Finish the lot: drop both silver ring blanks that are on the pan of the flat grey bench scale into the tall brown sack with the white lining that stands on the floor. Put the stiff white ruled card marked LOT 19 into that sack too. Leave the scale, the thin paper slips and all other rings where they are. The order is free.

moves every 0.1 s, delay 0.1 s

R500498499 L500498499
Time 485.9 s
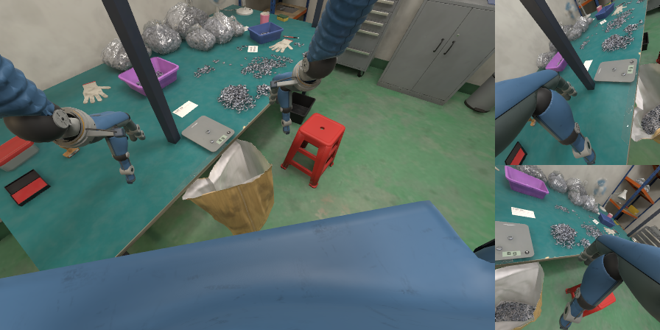C554 R536636413500600500482500598153t526483696i537667699m507668700r478668694e555473331 L406633356500600500518500402153t526517696i537333699m507332700r478331694e414462295

hold
R500498499
Re501506502 Le500504500
Re501507500 L501498499e501505497
Re502508498 Le501506495
Re502509497 Le501506493
R501497499e503509496 Le501507491
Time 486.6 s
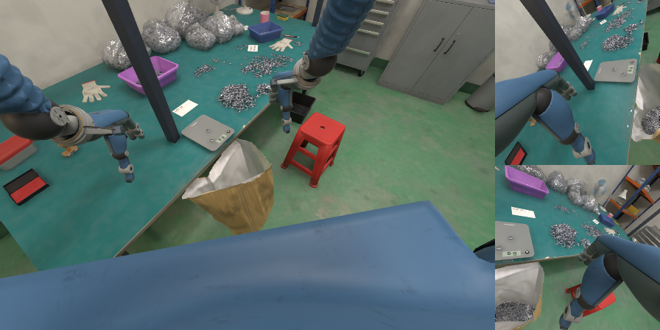C554 R536634413500600500482500598153t526483696i537667699m507668700r478668694e556472329 L406631356500600500518500402153t526517696i537333699m507332700r478331694e415460292

Re503511495 Le501508489
Re504511494 Le501508487
Re504512493 Le501509486
R500498499e504513492 Le502510484
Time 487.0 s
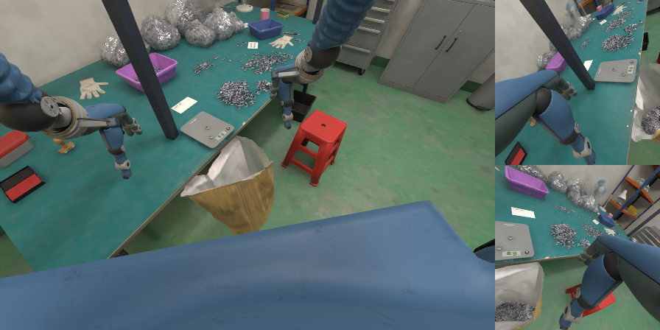C554 R536628413500600500482500598153t526483696i537667699m507668700r478668694e557468326 L406625356500600500518500402153t526517696i537333699m507332700r478331694e415456287

Re504514490 Le502511482
Re505515490 L500498499e502512481
Re505515490 Le502513480
Re505516490 Le502514481
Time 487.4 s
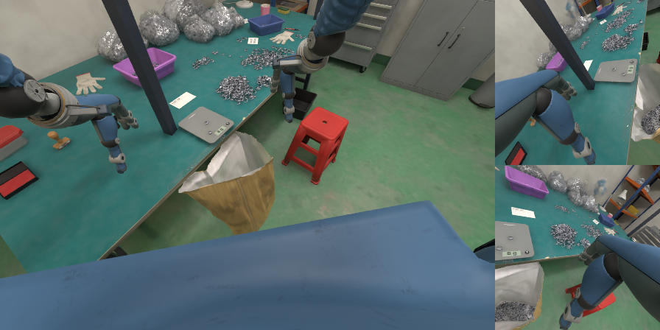C554 R536619413500600500482500598153t526483696i537667698m507668700r478668694e559463321 L406617356500600500518500402153t526517696i537333698m507332700r478331694e416451279

Re505516490 Le502514481
Re505517490 Le502515481
Re505517490 Le502516481
Re505518490 Le502517481
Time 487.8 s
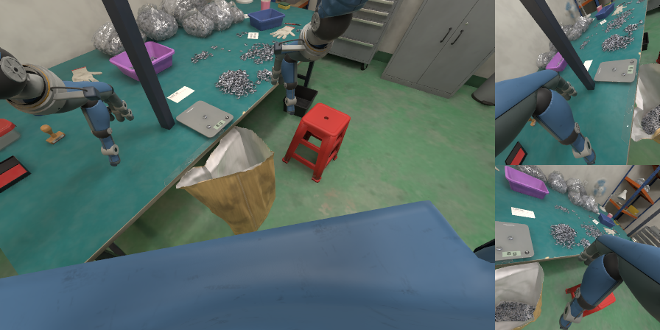C554 R536610414500600500482500598153t526483696i537667698m507668700r478668694e560458316 L406608356500600500518500402153t526517696i537333698m507332700r478331694e418446271

Re505518490 Le501517481
Re505518490 Le501518481
Re504519490 Le501518482
Re504519490 Le501519482
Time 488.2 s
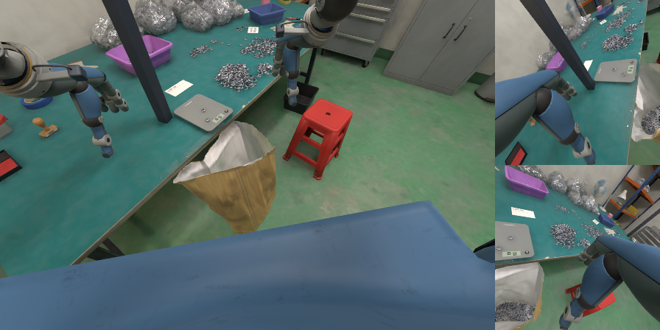C554 R536601414500600500482500598153t526483696i537667698m507668700r478668694e562453310 L406598357500600500518500402153t526517696i537333698m507332700r478331694e419441263

Re504520490 Le501520483
R500499499e505520491 Le501520483
Re505520491 Le501521484
Re504519493 Le500519486
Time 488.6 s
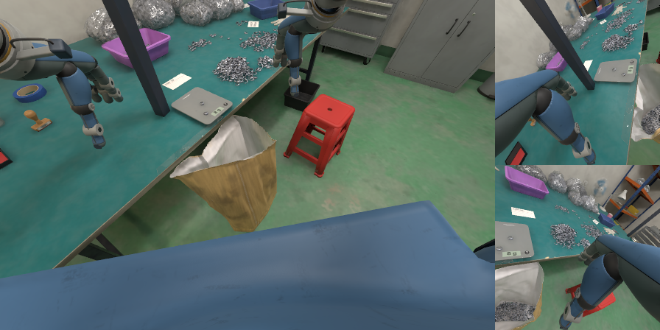C554 R536592414500600500482500598153t526483696i537667698m507668700r478668694e563449305 L406589357500600500518500402153t526517696i537333698m507332700r478331694e419438256

Re503517495 Le500517490
Re502514497 Le499514493
R500499499e502513499 Le499512496
Re501511501 L500500499
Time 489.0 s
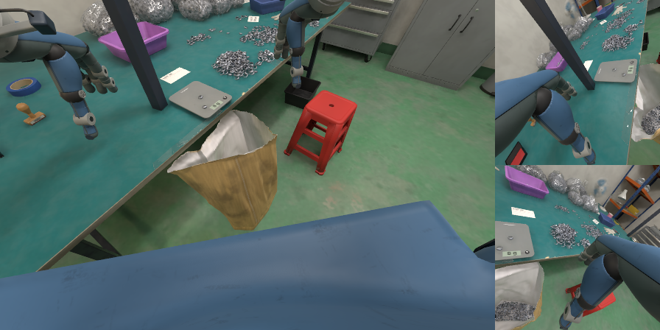C554 R536585414500600500482500598153t526483696i537667698m507668700r478668694e565447302 L406583357500600500518500402153t526517696i537333698m507332700r478331694e420436250

hold
hold
Re500506505 Le499505505
hold
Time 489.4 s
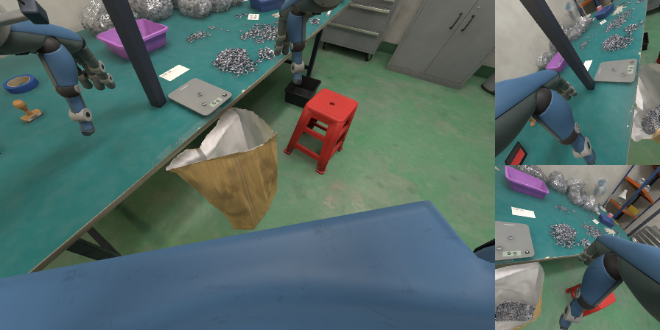C554 R536583414500600500482500598153t526483696i537667698m507668700r478668694e565446301 L406581357500600500518500402153t526517696i537333698m507332700r478331694e420435249

hold
hold
hold
hold
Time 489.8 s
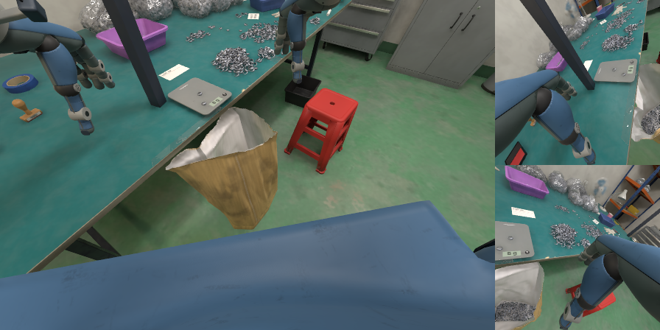C554 R536583414500600500482500598153t526483696i537667698m507668700r478668694e565445301 L406580357500600500518500402153t526517696i537333698m507332700r478331694e420435249

hold
Ri498500500m500487500r500496501
Ri494500500m500452491r500461500
Ri492500499m502418458r501414473
Ri492500499m503425435r503411433
Ri496501499m501459436r504446425
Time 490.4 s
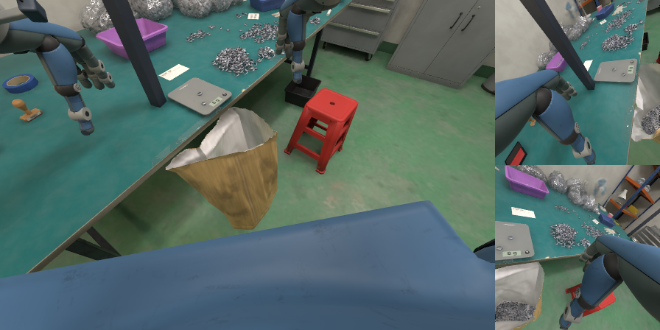C554 R536583414500600500482500598120t526483696i530664699m509594671r478596678e565445301 L406580357500600500518500402153t526517696i537333698m507332700r478331694e420435249

Rm501487465r503484450
Rm501498488
Rm501499496r500500491
R498500499t500505502i499494501r500501494
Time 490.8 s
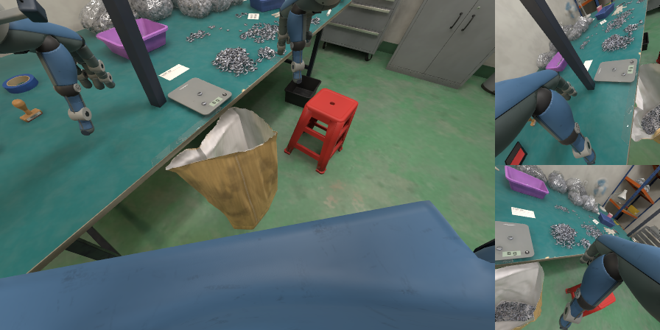C554 R536583414500600500482500598108t527482696i527662699m510570622r482564612e565445301 L406580357500600500518500402153t526517696i537333698m507332700r478331694e420435249

R488503500500497501500t500512502i499487501
R475508500500494501500t500513502
R460514501500490502500t500511500i500495498
R450518500499488502500t500506500i500493499
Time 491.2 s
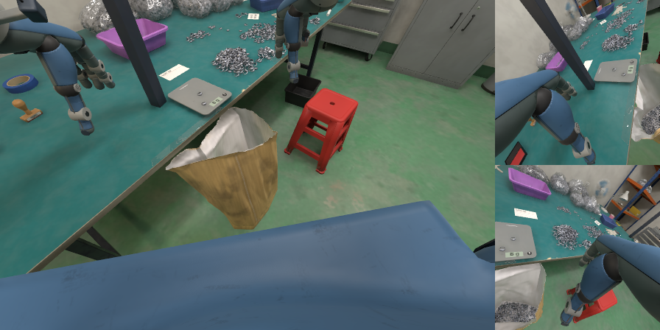C554 R531585414499600500478500598089t527494699i526649700m511570620r482565607e565447304 L406580357500600500518500402153t526517696i537333698m507332700r478331694e420435249

R442520500499486503500i500490500
R439521501499486503500t500505499i500488500
R438521501500486504500t500510500i500489500
R438521501500486504500t500511500i500489500
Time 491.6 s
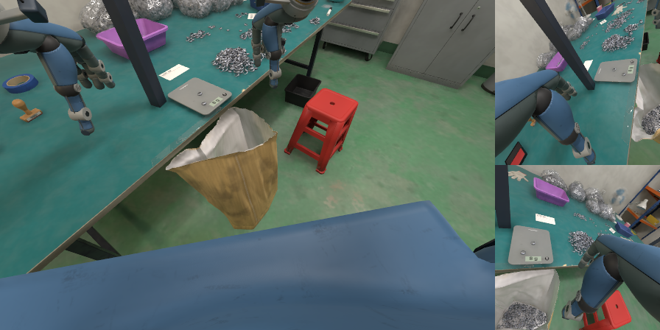C554 R512592415498600497463502593075t527502698i527636700m511570620r482565607e563454313 L406580357500600500518500402153t526517696i537333698m507332700r478331694e420435249

R439521501500485504500t500510500i500488499
R439521501500485504500t500510500i501488492
R439522501500485505500t499510500i502488485
R439521501500486505500t499510499i503489481
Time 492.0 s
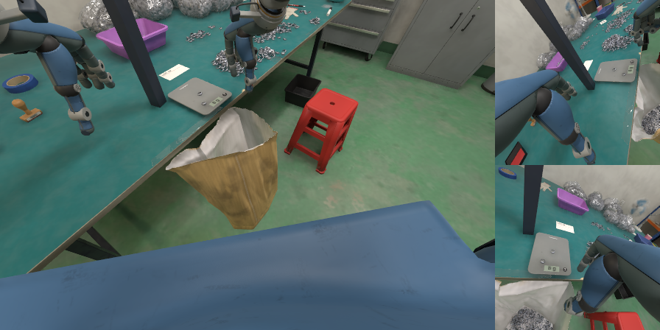C554 R491600415497600495447502585053t527515698i527619694m511570620r482565607e561464324 L406580357500600500518500402153t526517696i537333698m507332700r478331694e421435249

R441520501500487505500t500510498i503491487
R446519501500488505500t501510493i502491495
R455515500501490504500t502511487i500497499
R467511500501492504500t502511481i500496500
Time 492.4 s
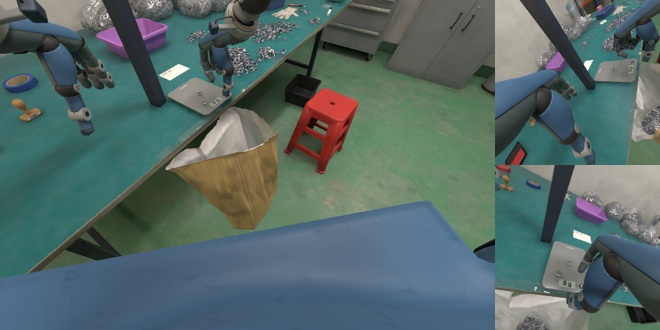C554 R471607415494600493434502576032t527529694i531606679m511570620r482565607e558476334 L406580357500600500518500402153t526517696i537333698m507332700r478331694e421435248

R480505500t501511485
Rt501509492
Rt500505499
Rt500499503i501495498m500500498r500500498
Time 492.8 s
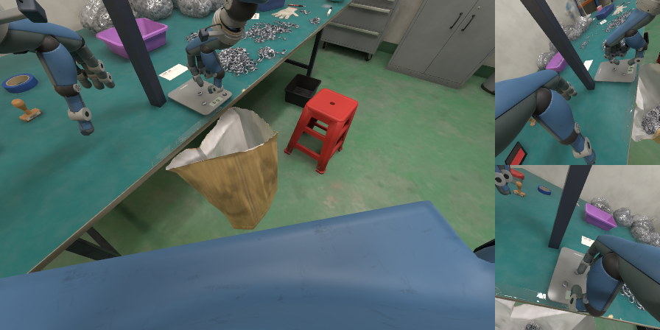C554 R464609416493600493430500572017t529543676i531604679m511570620r482565607e557480336 L406580356500600500518500402153t526517696i537333698m507332700r478331694e421435248

R501499499500500501500t500495501i500499500m500501500r499500500
R501499499t501504498
Rt501505498i500502501r500500501
Ri500501500
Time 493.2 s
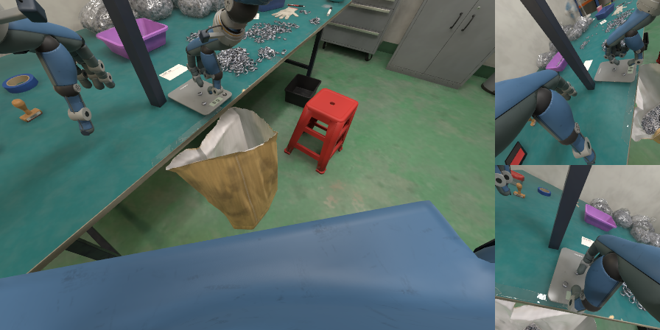C554 R464610416492599493430499572017t529544677i531603678m511570619r481565606e558480336 L406580357500600500518500402153t526517696i537333698m507332700r478331694e420435248

hold
hold
R502496498
hold
hold
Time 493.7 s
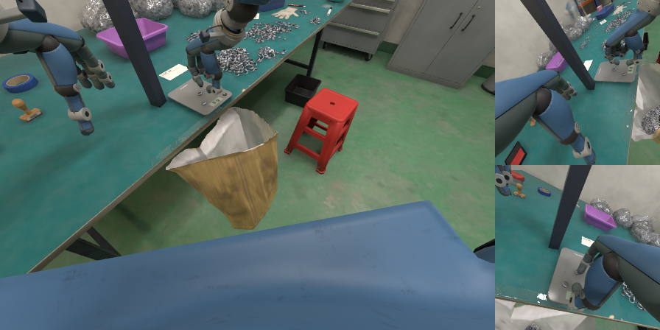C554 R465609415492599493430499572015t530546676i531604678m511570619r482565606e558480336 L406580357500600500518500402153t526517696i537333698m507332700r478331694e420435248

hold
hold
R497509496
R493520493499500501500
R491529492
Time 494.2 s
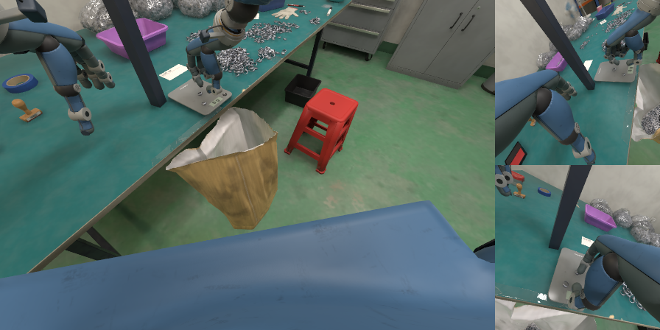C554 R464612415492599493430500572015t530546676i531604678m511570619r482565606e557481337 L406580357500600500518500402153t526517696i537333698m507332700r478331694e420435249

R493529493
R496525495500500501500
R498521496
R500518498
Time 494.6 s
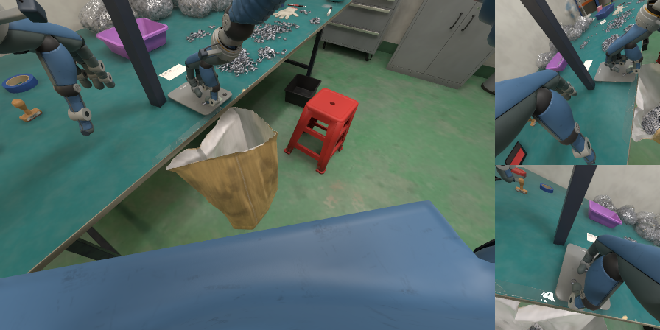C554 R461621413491599492430500572015t530546676i531604678m511570619r482565606e555486340 L406580357500600500518500402153t526517696i537333698m507332700r478331694e421435248

R501516499
hold
R502508499t499500500
Ri500499500 L501499500
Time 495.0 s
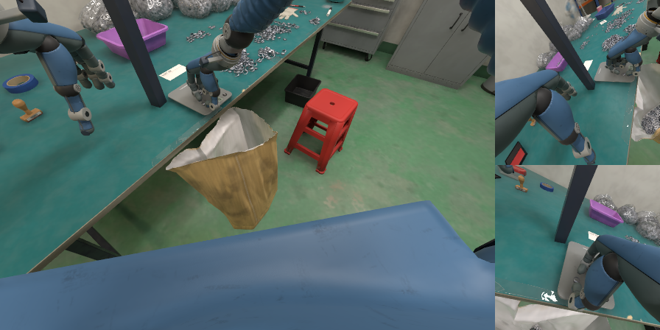C554 R461624414490599492430499572014t530546675i532603678m511570619r482565606e554488341 L406580357500600500518500402153t526517696i537333698m507332700r478331694e420435249

Rt500502500i500497500m500500496r500500497
Rt500503500i500496500m500499495r500500495
Ri500498500m500499495r500500495
R502505497i500499501m500500495r500500495
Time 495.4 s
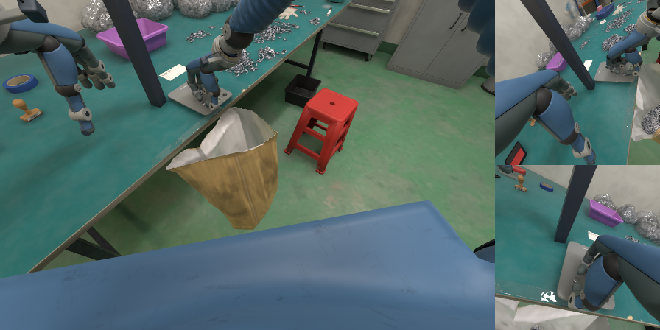C554 R461624414490599492430499572010t530548674i532599676m511570615r482565602e554488341 L406580357500600500518500402153t526517696i537333698m507332700r478331694e420435249

R502502497t499502501i500499501m500500495r500500495
R502500497m500500495r500501495
Rt500502501m500500495r500501496
Rt500502500i500498500m500500495r500501496
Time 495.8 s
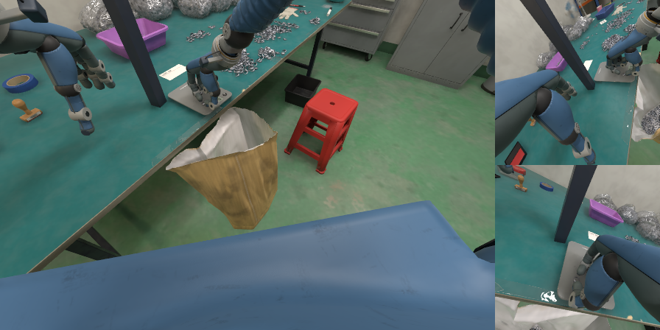C554 R461624413491599492430499572008t530550675i532598677m511570608r482566595e554488341 L406580357500600500518500402153t526517696i537333698m507332700r478331694e420435249

Rm500501496r500501497
Rt500502500r500502498
hold
Rt500502501i500499501
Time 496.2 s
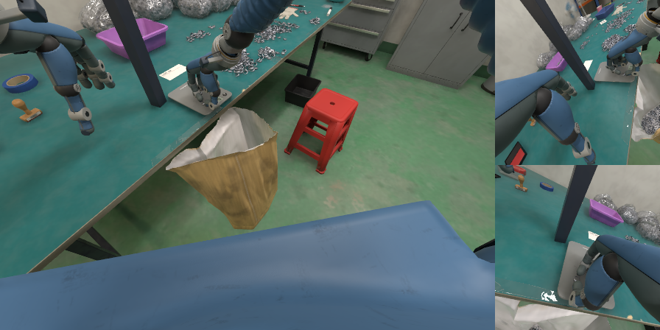C554 R461624413491599492430499572006t530552674i532597677m511571604r482568592e554488341 L406580357500600500518500402153t526517696i537333698m507332700r478331694e420435249

hold
Ri500499500
Rt500502500i500498500
hold
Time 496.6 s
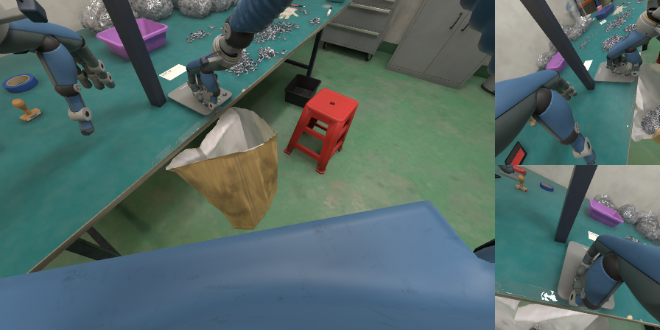C554 R461624413491599492430499572004t530553675i532595677m511571604r482568592e554488341 L406580357500600500518500402153t526517696i537333698m507332700r478331694e420435249

hold
Rt500501500i500499500
hold
Rt500501500i500499500
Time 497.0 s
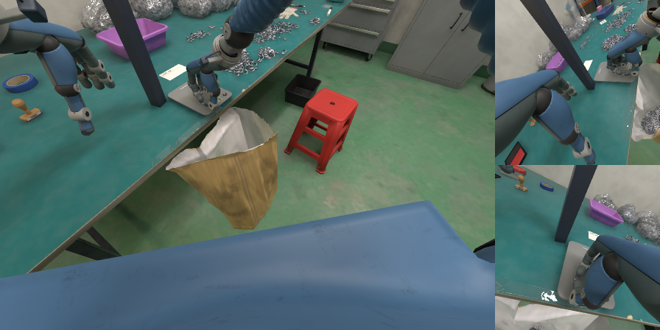C554 R461624413491599492430499572001t530555674i533594677m511571604r482568592e554488341 L406580357500600500518500402153t526517696i537333698m507332700r478331694e420435249

Ri500499500
Rt500501500
Ri500499501
Rt500501501
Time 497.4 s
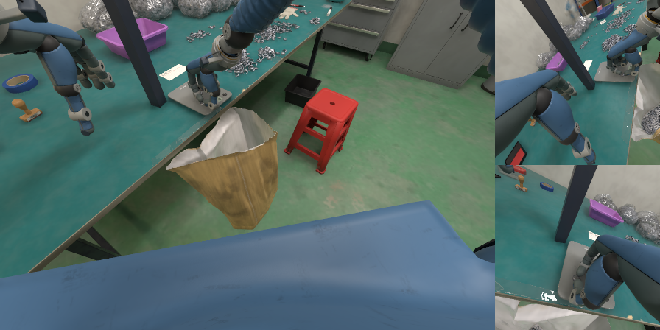C554 R461624413491599492430499572001t530555674i533593677m511571604r482568592e554488341 L406580357500600500518500402153t526517696i537333698m507332700r478331694e420435249

Ri500499500
Rt499502500i500498500
hold
hold
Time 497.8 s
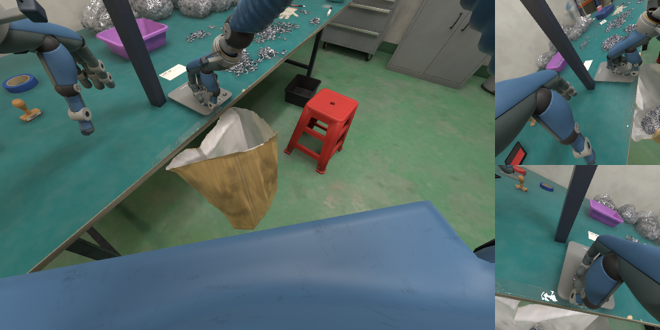C554 R461624413491599492430499572000t530556675i533593677m511571604r482568592e554488341 L406580357500600500518500402153t526517696i537333698m507332700r478331694e420435249

R502495499t500502500
R502488498
R504479497t500502500i500498500
R506471496m500500501r500500501
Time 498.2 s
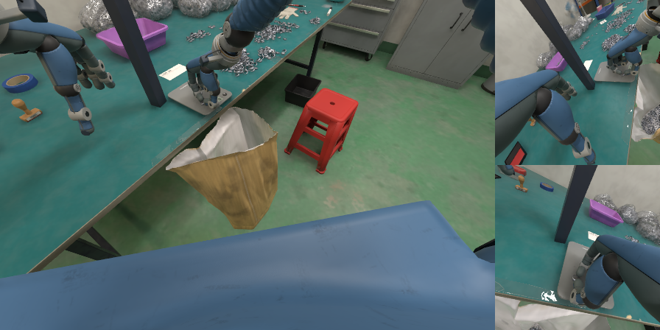C554 R461621413491599492430499572000t530557675i533592678m511571604r482568592e555486340 L406580357500600500518500402153t526517696i537333698m507332700r478331694e421435248

R514465492m500500503r500499503
R523465486500499499500m500500504r500499504
R536473479501497498500r500499503
R547484474502496497500i500498499
